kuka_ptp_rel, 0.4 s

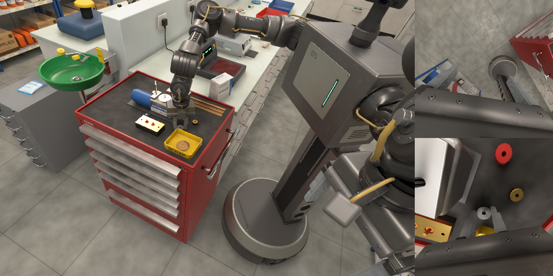R joints 96 15 -113 86 -69 7 73, 561 -141 902, 0 0 -100, -100 3 0, 31. L joints -13 141 19 99 -78 48 119, 420 478 1256, 0 0 -100, 0 -100 0, 110. Torso joints 753. Camera 664 564 1576, -22 -66 -72, -97 21 10

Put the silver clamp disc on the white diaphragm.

R: PTP_REL {A1 2.41, A2 0.32, A3 0.50, A4 1.34, A5 -1.11, A6 1.79, A7 -0.68}
R: GRIP(0.0)
L: PTP_REL {A1 0.05, A2 -0.05, A3 -0.01, A4 0.06, A5 0.00, A6 -0.03, A7 0.01}
